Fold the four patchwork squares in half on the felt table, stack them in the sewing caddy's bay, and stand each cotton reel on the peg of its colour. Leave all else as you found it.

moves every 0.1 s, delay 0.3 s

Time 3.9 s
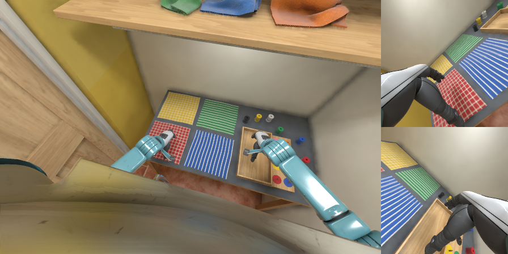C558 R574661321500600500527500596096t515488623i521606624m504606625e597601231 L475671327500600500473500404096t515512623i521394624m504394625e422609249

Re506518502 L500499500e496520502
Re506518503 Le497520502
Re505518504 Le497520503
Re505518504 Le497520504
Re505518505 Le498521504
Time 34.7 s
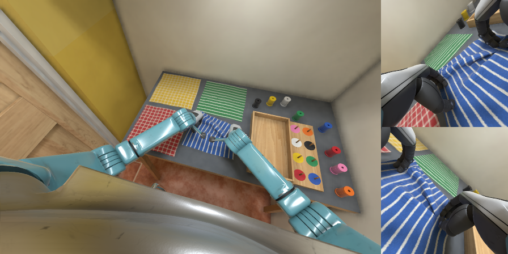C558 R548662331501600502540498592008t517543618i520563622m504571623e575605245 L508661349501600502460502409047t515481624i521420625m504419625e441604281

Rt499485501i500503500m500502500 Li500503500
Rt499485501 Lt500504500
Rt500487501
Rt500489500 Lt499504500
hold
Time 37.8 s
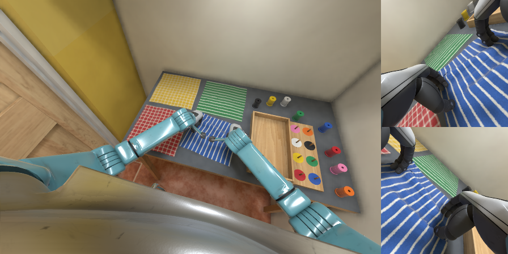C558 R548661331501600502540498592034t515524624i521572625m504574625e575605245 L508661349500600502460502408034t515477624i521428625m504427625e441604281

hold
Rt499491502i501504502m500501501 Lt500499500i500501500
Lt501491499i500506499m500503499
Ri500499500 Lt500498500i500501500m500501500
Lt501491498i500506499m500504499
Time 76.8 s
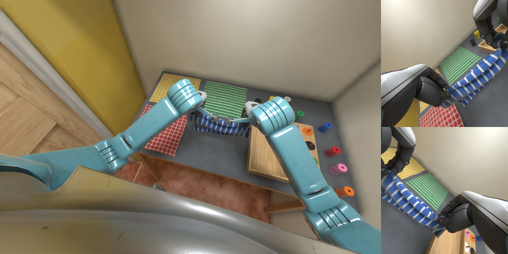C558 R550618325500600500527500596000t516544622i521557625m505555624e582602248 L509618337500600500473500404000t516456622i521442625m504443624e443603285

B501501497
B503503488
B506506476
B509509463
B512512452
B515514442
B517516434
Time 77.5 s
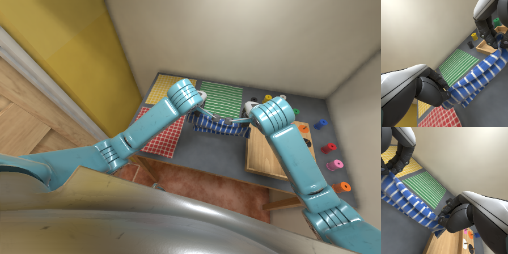C558 R550618325500600500527500596000t516544622i521557625m505555624e582602248 L509618337500600500473500404000t516456622i521442625m504443624e442603284

L500500500 B518517428
B519518425
B520518424
B520518425
B519517428
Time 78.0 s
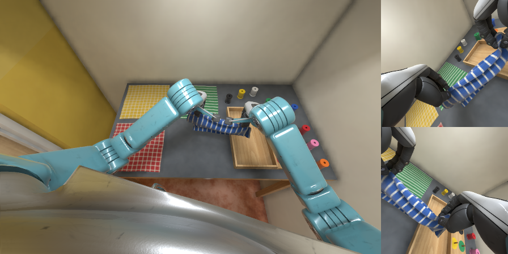C558 R550618325500600500527500596000t516544622i521557625m505555624e582602249 L509618336500600500473500404000t516456622i521442625m504443624e442603282

B517516434
B515514442
B512511451
B509509461
B506506474
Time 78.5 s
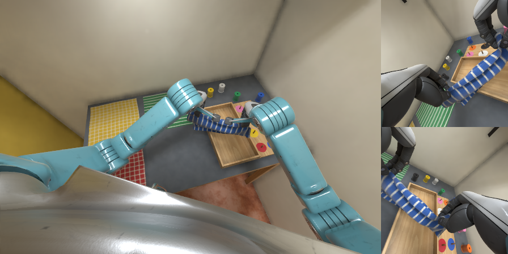C558 R550618325500600500527500596000t515545622i521557625m505555624e582602248 L509618336500600500473500404000t516456622i521442625m504443624e442603283

B503503487
hold
hold
hold
hold
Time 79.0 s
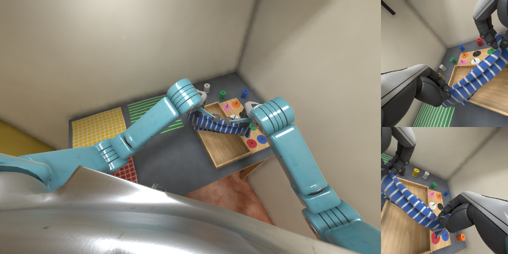C558 R550618325500600500527500596000t515545622i521557625m505555624e582602247 L509618336500600500473500404000t516456622i521442625m504443624e443603285

hold
R501500500500501500500 L501500502500501500500
R502500500500502501500 L503500504500503500500
R503500500500503502500 L506500509500506500500
R505500501501504502500 L508500513500508500500
R506500501501506503500 L511500517500510500500
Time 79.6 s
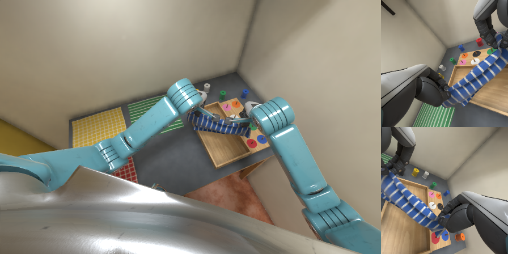C558 R550618325500600500528500596000t515545622i521557625m505555624e582602248 L509618337500600500472500404000t516456622i521442625m504443624e443602285

R507501501501508503500 L514500519500513500500
R507501502502509503500 L515500521500514499500
R506501502502509503500 L515500521500514499500
R505501501501509504500 L516501519500514499500e502485520
R504501500501509503500 L516501518500515500500e500481522
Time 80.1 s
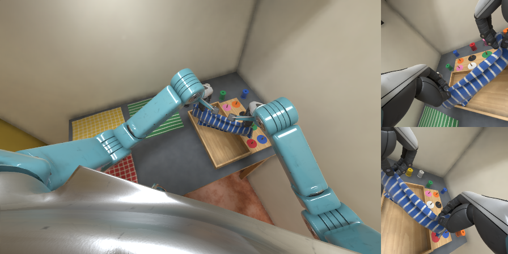C558 R553618325496600502538500593000t515545622i521557625m505555624e581602246 L514618345500600500455500411000t516456622i521442625m504443624e444599290

R503501500502510503500e501500500 L515501518500515500500e503482520
R501502500502510503500e505498501 L516501517500515499500
R501502500502511502500 L518503516500516499500
R500502501502512502500 L519502517500517500500
R498503501502513503500 L519503517500518500500
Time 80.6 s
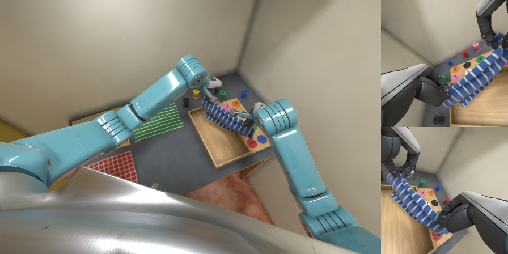C558 R555619326490599506553500585000t515545622i521557625m505555624e580603245 L523619355500600500433499426000t516456622i521442625m504443624e446591300

R498504501502513503500 L520503516501518499500
R498506501502512502500 L518505514501516499500
R499507501502510501500 L516506512501514500500
R499508501502507501500 L512508509500510500500
R500510501501504501500 L509510506500506500500i499523489
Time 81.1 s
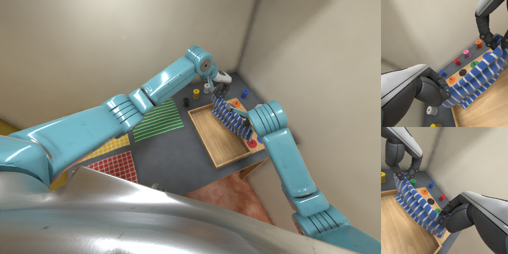C558 R554620327487598512570500571000t515545622i521557625m505555624e576604245 L532620363500600500414500450000t516456622i521442625m504443624e455582307

R501516500e502502495 L505516503
R501520500e504502494 L502520501
R502517500 L501518500
R501511501 L501511500
L500505500
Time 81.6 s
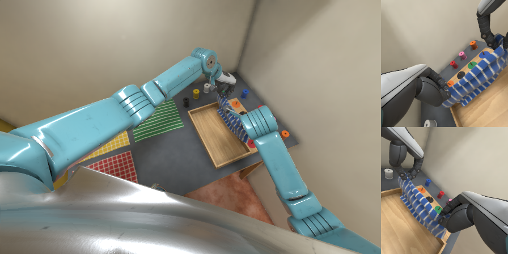C558 R554626327487598515576500565000t515545622i521557625m505555624e574606243 L537626367500600500408500461000t516456622i520442625m504443624e464576309

R500502500
hold
hold
hold
hold
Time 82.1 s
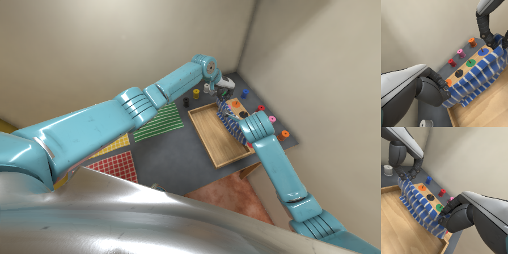C558 R555631327487598515576500565000t515545622i521557625m505555624e574606242 L538631367500600500408500461000t515456622i520442625m504443624e465577308

hold
hold
hold
R498502499501500499500 L499502500501500499500
R497504498502500498500 L497504499501500498500
R494508497503500496500 L494508497502500495500
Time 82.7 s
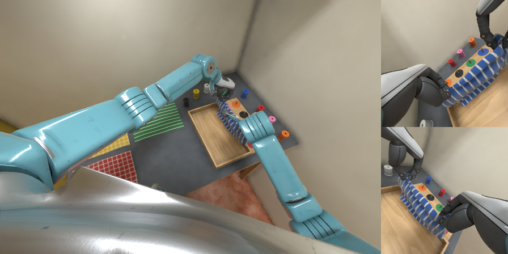C558 R555631327487598515576500565000t515545622i521557625m505555624e574606242 L538631367500600500408500461000t515456622i520442625m504443624e465577308

R492512497504500495500 L491512496502500493500
R488515495505500494500 L488515496503500493500
R487516494505500494500 L487516495503500494500
R486516494504500495500 L486517494503500494500
R486515494504500496500 L486516494502500494500
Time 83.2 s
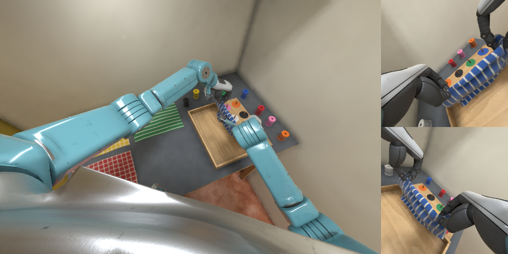C558 R552634326492598519576494565000t515545622i521557625m505555624e573607239 L536634366506600502408507461000t515456622i520442625m504443624e460582306

R486515493 L485516494
R485515494502500499500 L485515494500500498500
R485515494 L485515494
R485515494 L485515494
R486514494 L485514493
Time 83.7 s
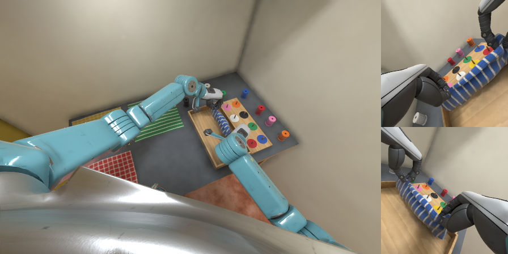C558 R546642323500597526575483564000t515545622i521557625m505555624e569609235 L529642363516599507409517461000t515456622i520442625m504443624e451591300

R485514493 L485513494
R485514493499500500500e492500500 L485514494500500501500
R485513494498500501500 L486514494500500502500
R487511495498500503500 L486512494499500503500
R489510495498500503500 L488510495498500504500
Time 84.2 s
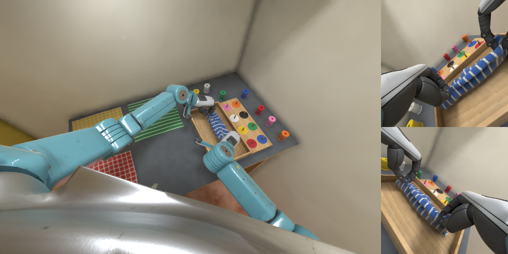C558 R538649320500596527575482564000t515545622i521557625m505555624e564610232 L521649360517598507410518461000t515456622i520442625m504443624e444595296

R492507496498500502500 L492507496
R494505498498500502500 L495505498499500502500
hold
hold
hold
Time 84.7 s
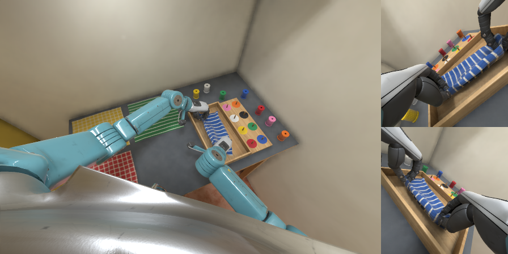C558 R532655317497597524575487564000t515545622i521557625m505555624e560610232 L515655357512599505409513461000t515456622i520442625m504443624e441596294

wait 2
Rt504526486i498479490m500491495 Lt503478489i500519492m500508496
R501500500t502513494i499487495m499495498 L501500500t502483493i500515494m500506498
Rt500496501i499499499m499502500 L501499501t502485494i499514495
R502500500t499490502i498503500m499504501 L501499501t500494498i498507497m501503499
R501499501t500486502i499506500m500508501 L501499501500500501500t499507501i499498500m501497500
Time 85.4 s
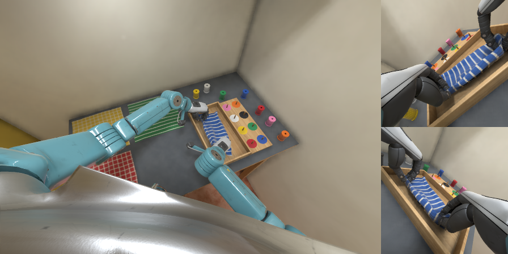C558 R531656317496597523576488564000t516545622i523556625m505555624e560610232 L514656357511599504409512461000t516457622i522443625m504443624e440596294

R501499501499500501500t500487502i499507501 Lt499511502i500495500m500495500
R501498501498500502500t500492501 L501499500499500502500t499513502i500494501m500494500
R501498500498500503500i500504500m500503500 L501499500498500503500t500511502i500493501m500494501
R500497500496500505500t500496500i500504500m500505500 L502497500497501506500t500506500
R501497501493500508500i500504500 L502496500496501511500t500505500i500495500m500495500
